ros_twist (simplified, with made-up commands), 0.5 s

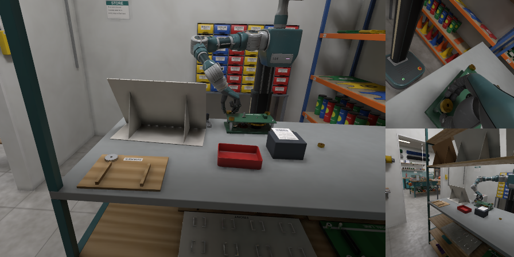R 413 -349 82, -1 -1 -100, -22 98 -1, 33, tips 14 23 124, 24 71 125, 6 71 125, -10 40 66, -22 39 60. Base. Camera 1528 -601 455, -92 5 -39, 5 100 2

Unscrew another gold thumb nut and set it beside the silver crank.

twist: {linear: {x: 0.001, y: -0.001, z: 0.002}, angular: {x: 0.00, y: -0.03, z: -1.77}}
gripper: {position: 0.025}
thumb: {thumb_x: 0.001, thumb_y: 0.007, thumb_z: 0.000}
index: {index_x: 0.000, index_y: -0.007, index_z: 0.000}
middle: {middle_x: 0.000, middle_y: -0.008, middle_z: 0.000}
ring: {ring_x: 0.000, ring_y: 0.000, ring_z: 0.000}
little: {little_x: 0.000, little_y: 0.000, little_z: 0.000}
cmd_vel: {linear: {x: 0.000, y: 0.000}, angular: {z: 0.000}}
